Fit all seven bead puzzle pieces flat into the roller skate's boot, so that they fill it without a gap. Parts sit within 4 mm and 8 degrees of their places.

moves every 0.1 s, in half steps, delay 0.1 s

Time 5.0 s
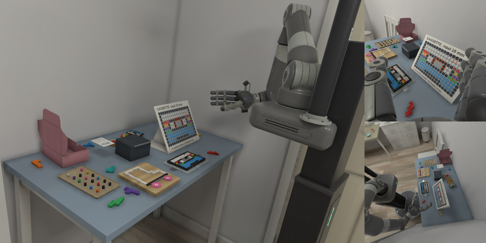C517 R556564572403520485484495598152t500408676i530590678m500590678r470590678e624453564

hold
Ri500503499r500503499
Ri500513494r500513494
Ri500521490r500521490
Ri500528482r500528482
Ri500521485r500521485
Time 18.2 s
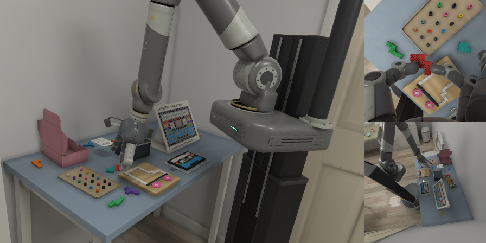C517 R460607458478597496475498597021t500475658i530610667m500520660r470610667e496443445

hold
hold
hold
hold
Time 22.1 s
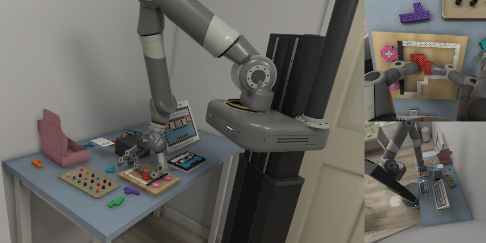C517 R480623476487598482417499555023t500474658i530610667m500521660r470610667e475462459

Rt500501500i500509494r500509493
Rt500501500i500509494r500509494
Ri500507495r500507495
Ri500505496
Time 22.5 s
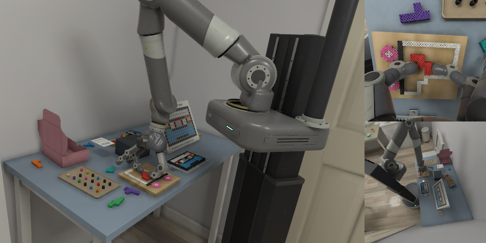C517 R480623476487598482417499555027t500474658i530619662m500524660r470618662e475462459

Ri500504497r500504497
hold
hold
R500488502
R500476502500498500500
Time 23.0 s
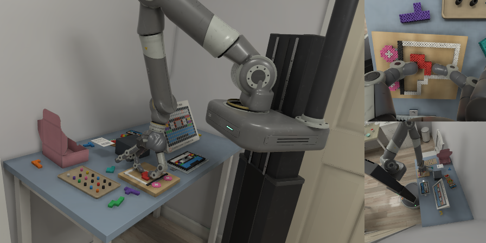C517 R480623476487598482417499555027t500474658i530625657m500524661r470625657e475462459

R503456510504492500500
R504440522508482499500t500499500m500501500
R510432545514472499500
R518434569520464496500
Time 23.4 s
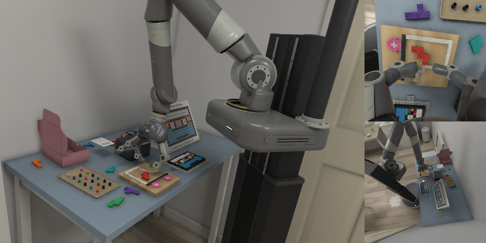C517 R481612480488598485412497547027t500474658i530625657m500524661r470625657e483452459

R530448588522468494500t500499500
R541464601522478494500
R552474604518486494500
R560478605514490495500
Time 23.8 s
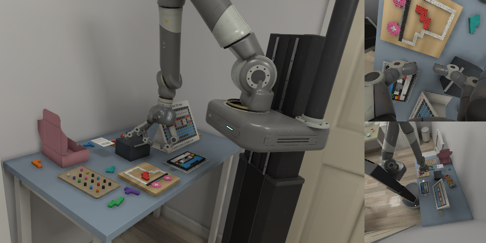C517 R489601500493600499404494527028t500473658i530625657m500525661r470625657e493442461

R564480601512490497500
R567478594512490499500
R575476590510492501500
R578476587510498503500
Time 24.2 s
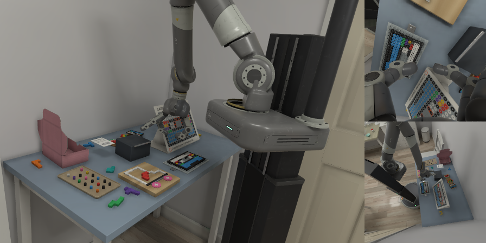C517 R503596522494600506402493518028t500473658i530625657m500525661r470625657e498439473

R574476580512506503500
R569480574514512503500
R571484574515520507500
R575486577517530508500
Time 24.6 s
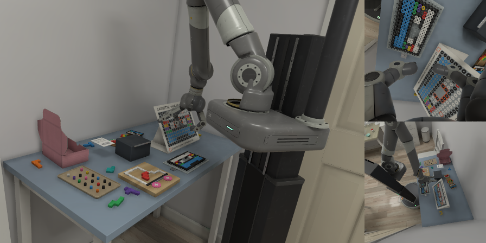C517 R519591540491598516403488523028t500473658i530625657m500525661r470625657e508436485

R578492579521538510500
R576498579521544510500
R572500582519546510500
R568500588517548508500
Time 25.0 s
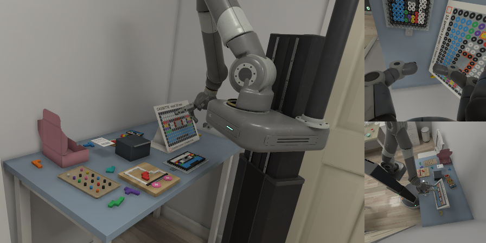C517 R538590560491594533418474551029t500473658i530625657m500525661r470625657e512440499

R561504595513546507500
R555508597507542505500e509534555
R543514598500536504500e527530558
R533516597494530503500e531530557
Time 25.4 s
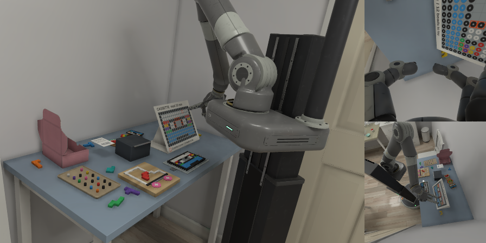C517 R550592579498592540437468571029t500473658i530625657m500525661r470625657e513446508

R522518590492522503500
R514522585490514501500
R506528588486508501500
R501534592482502500500
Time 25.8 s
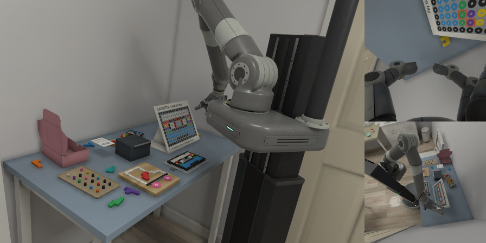C517 R555597599502595532449473582029t500473658i530625657m500525661r470625657e517455521

R492542591480490498500
R482548586480478498500
R470552571480466500500
R463552556482454502500
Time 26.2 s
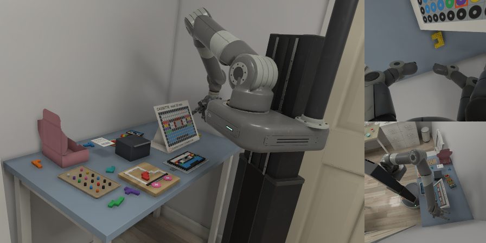C517 R551608619500599514437490577029t500473658i530625657m500525661r470625657e516482537

R464548542488454503500
R468542527492460505500e524552526
R473536517494470505500
R479534512496478504500
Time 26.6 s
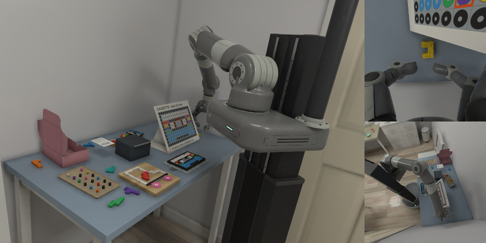C517 R544617625496600505418494557029t500473658i530625657m500525661r470625657e521493543

R489526507500486504500
R496516502
hold
R500500500500500500500
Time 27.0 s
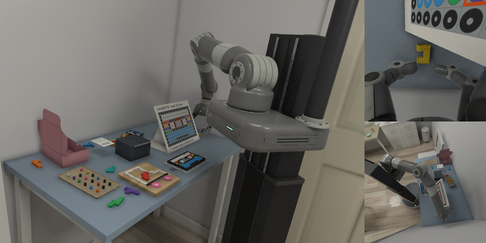C517 R542622627494600504413493549029t500473658i530625657m500525661r470625657e524498545

R500500500
hold
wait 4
R500498498
hold
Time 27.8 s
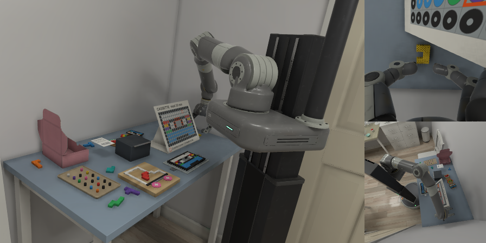C517 R542622627494600503413493549029t500473658i530625657m500525661r470625657e524499545

hold
R502512500
R504522500
R502524500
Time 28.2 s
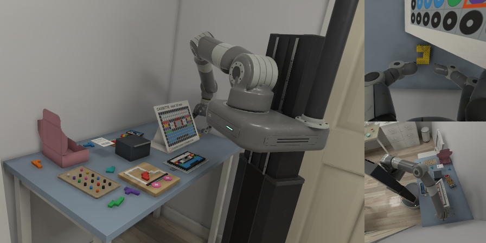C517 R542623627494600503413493549029t500473658i530625657m500525661r470625657e524499545

R500518500
R500512500
R500508500
hold
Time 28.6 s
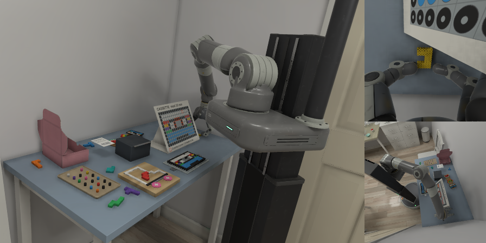C517 R542627627494600503413493549029t500473658i530625657m500525661r470625657e524502546

hold
Rt500505500m500495500
Rm500494500
Rt500505500
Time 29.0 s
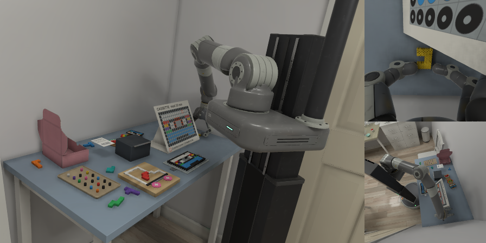C517 R542628627494600503413493549025t500474658i530625657m500523661r470625657e524502546

Rt500504500m500494500
Rt500499499m500497498
Rt500500499i500497503m500496497r500497503
Ri500495504r500495504
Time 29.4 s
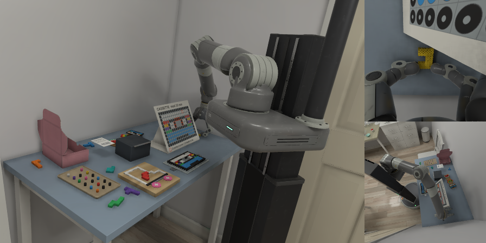C517 R542628627494600503413493549021t500476659i530625657m500520661r470625657e524502546

Rt500503498i500494505m500496498r500494505
Rt500503499i500496504r500495504
Rr500494505
hold
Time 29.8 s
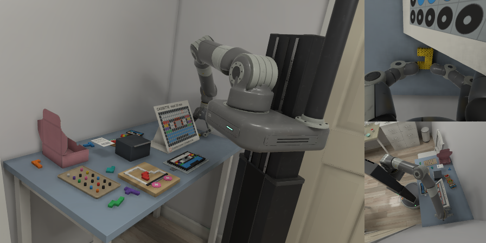C517 R542628627494600503413493549021t500475658i530616664m500520660r470618662e524502546

R500498500i500499500m500496499r500496503
R500492500i500497502r500499500
R502484500i500496503
R506472497500508500500i500495503r500499501
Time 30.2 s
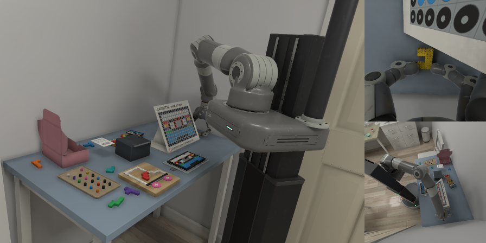C517 R542627627494600503413493550021t500475658i530615665m500520661r470614666e524502546

R512462495502518500500i500496503r500497502
R521452488504532500500
R530444479506544499500r500499501e474448478
R531442467508554501500r500499500
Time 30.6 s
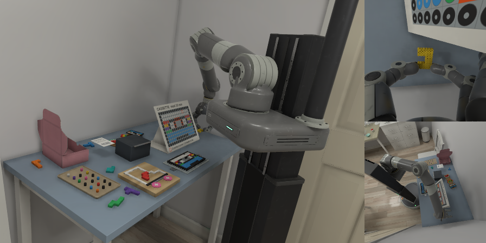C517 R546618625495600507424492565021t500475658i530611668m500520661r470611668e523495544

R524444456512558503500
R513448441519558506500r500500499
R501452426521554508500r500500499
R490462417521548510500e472416436
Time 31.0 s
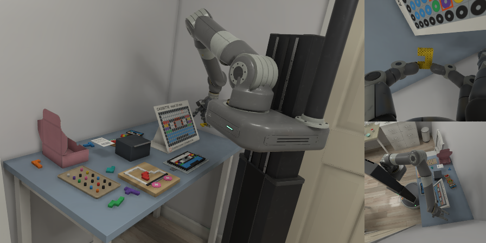C517 R550604612497597523464477590021t500475658i530611668m500520661r470611667e514472531

R480472415521542512500e492416438
R474482416517536512500e505424447
R472488418513532513500e477456450
R464494415510532517500e451480446
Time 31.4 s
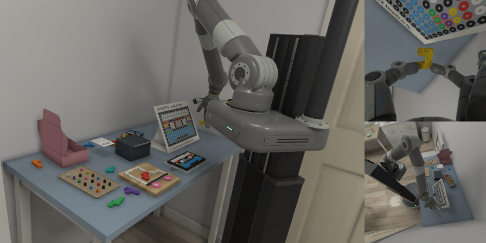C517 R546599596497593537491463593021t500475658i530611668m500520661r470610667e513459522

R451500408506536522500
R445508403498540524500e453490446
R441516401492540527500e466490455
R435524402486538525500e483486463
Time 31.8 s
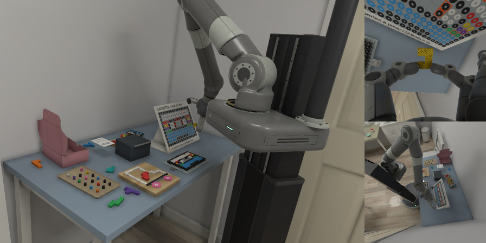C517 R535600575493591541524462589021t500475658i530611668m500520661r470610667e502455509

R435528404484536524500e489486469
R433528402482534522500e491486473
R429526402482532518500e493486472
R425522407479530514500
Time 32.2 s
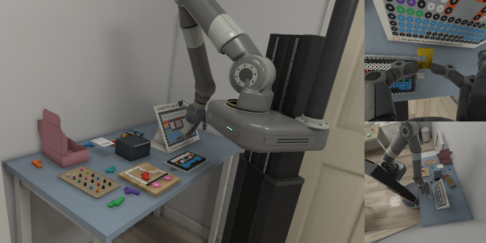C517 R520606553487594533554479582021t500475658i530611668m500520661r470610667e498452501

R423518407477530512500
R423514407477532510500e508478475
R427510406476536506500e514474481
R435504406478542502500e518474482
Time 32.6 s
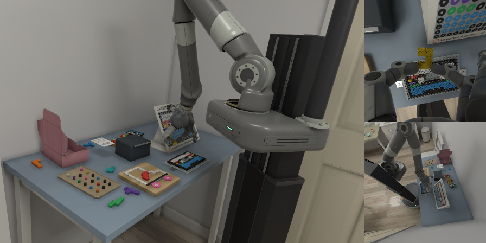C517 R504610532486597521574496567021t500475658i530611668m500520661r470610667e497449494

R445500403478548500500
R454500398480554498500
R461500399482558496500
R465502399484556496500
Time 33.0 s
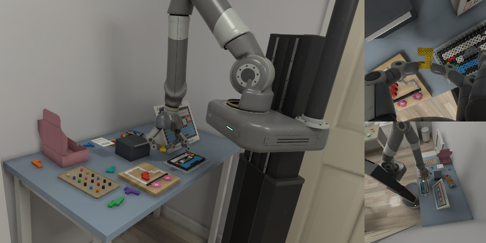C517 R492610509493599510594503533021t500475658i530611668m500520661r470610667e499444488

R471504402486556495500
R477508404488556497500
R479510406490554497500
R482514409492554497500
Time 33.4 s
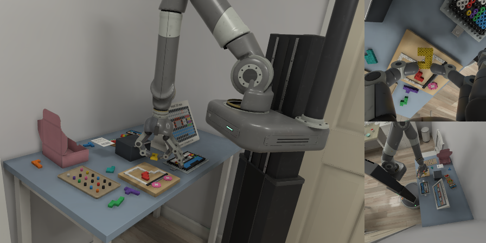C517 R486611484499600502599501484021t500475658i530611668m500520661r470610667e495444478

R484518415494554497500
R487522425494548497500
R490526439496538496500
R494528460498526498500e469526469
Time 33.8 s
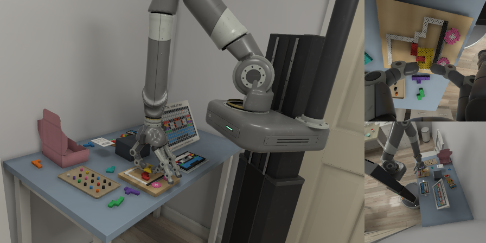C517 R483615469502600498588498452021t500475658i530611668m500520661r470610667e489447471

R498526482498512500500e474524478
R499518494e483518492
R500506500500502500500e494506499
R500500500
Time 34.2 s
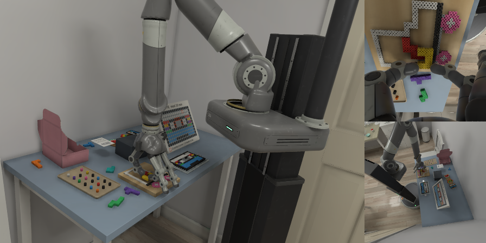C517 R483620465502600498583497445021t500475658i530611668m500520661r470610667e484452466

hold
hold
hold
R500502500500500498500
R498506500
